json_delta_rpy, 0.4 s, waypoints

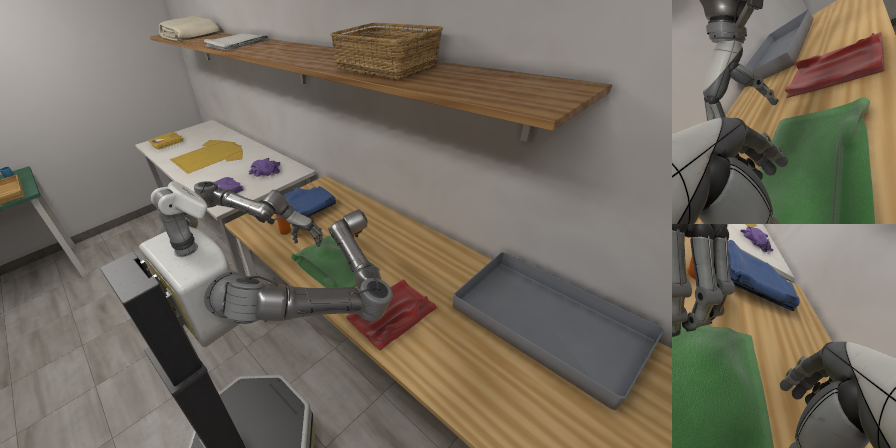R 678 -49 126, 3 3 -100, 63 77 4, 91, tips 10 -3 134, 25 104 135, 7 104 135, -12 105 132. L 555 108 132, 3 -4 -100, -55 84 -5, 91, tips 10 3 134, 25 -105 136, 7 -104 136, -12 -105 131. Base. Camera -160 -964 1131, 52 62 -58, 72 -69 -9

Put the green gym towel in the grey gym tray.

{"right": {"position": {"x": 8.9, "y": 27.8, "z": -15.9}, "rotation": {"roll": -0.1, "pitch": 0.2, "yaw": 16.0}, "grip": 0.92, "thumb": {"thumb_x": -0.1, "thumb_y": -2.3, "thumb_z": 0.0}, "index": {"index_x": -0.2, "index_y": 2.5, "index_z": 0.0}, "middle": {"middle_x": 0.0, "middle_y": 2.3, "middle_z": 0.0}, "ring": {"ring_x": 0.0, "ring_y": 2.3, "ring_z": 0.0}}, "left": {"position": {"x": -5.6, "y": -28.4, "z": -16.3}, "rotation": {"roll": 0.3, "pitch": 0.6, "yaw": -16.0}, "grip": 0.92, "thumb": {"thumb_x": -0.1, "thumb_y": 2.8, "thumb_z": 0.0}, "index": {"index_x": 0.0, "index_y": -3.1, "index_z": 0.0}, "middle": {"middle_x": 0.0, "middle_y": -2.8, "middle_z": 0.0}, "ring": {"ring_x": 0.5, "ring_y": -2.9, "ring_z": 0.0}}, "base": {"forward": 0.0, "left": -0.2, "turn_left": 0.0}}
